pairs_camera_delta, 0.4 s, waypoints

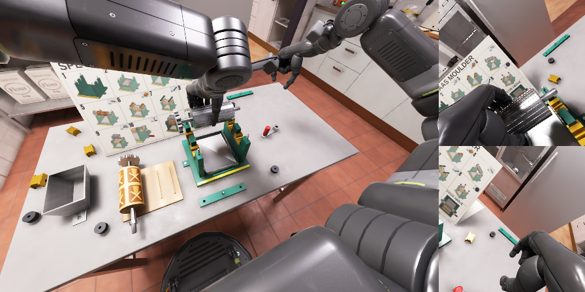R 208 -221 499, -6 60 80, -54 -69 48, 23, tips 15 20 125, 15 73 126, 6 44 74, -10 40 66, -21 40 59. L -28 -93 427, -6 60 80, 37 76 -54, 49, tips 15 -15 124, 21 -79 125, 4 -79 125, -12 -79 121, -28 -87 110. Base. Camera 1267, 6 -60 -80

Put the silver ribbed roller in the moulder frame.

R: position x=-1 y=+0 z=-1 grip=+1 thumb thumb_x=+0 thumb_y=+0 thumb_z=+0 index index_x=+0 index_y=+0 index_z=+0 middle middle_x=+0 middle_y=+0 middle_z=+0 ring ring_x=+0 ring_y=+0 ring_z=-1 little little_x=-1 little_y=+0 little_z=+0 | L: position x=+0 y=+15 z=+23 rotation rx=+0.4 ry=+0.0 rz=+0.0 grip=-15 thumb thumb_x=+0 thumb_y=-39 thumb_z=-12 index index_x=-1 index_y=+22 index_z=-5 middle middle_x=+0 middle_y=+13 middle_z=-3 ring ring_x=+0 ring_y=+6 ring_z=-1 little little_x=+0 little_y=-1 little_z=+0 | base forward=+0 left=+0 turn_left=+0.0
